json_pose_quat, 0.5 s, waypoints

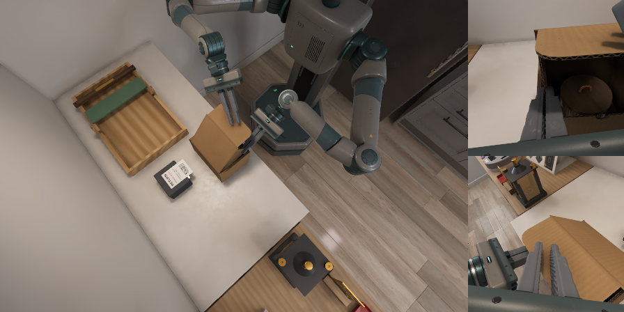R 641 39 280, 33 69 -64, 66 -66 -37, 14. L 672 115 161, 87 -7 -48, -6 -100 5, 2. Base. Camera 928 314 1069, -22 -22 -95, -68 73 -1
{"right": {"position": [0.641, 0.039, 0.280], "rotation": [0.309, -0.861, -0.277, -0.293], "gripper": 0.014}, "left": {"position": [0.672, 0.115, 0.161], "rotation": [0.035, 0.861, -0.012, 0.508], "gripper": 0.002}, "base": [0.000, 0.000, 0.000]}

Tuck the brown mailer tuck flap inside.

{"right": {"position": [0.640, 0.039, 0.250], "rotation": [0.271, -0.820, -0.387, -0.325]}, "left": {"position": [0.672, 0.114, 0.161], "rotation": [0.035, 0.865, -0.012, 0.500], "gripper": 0.000}}
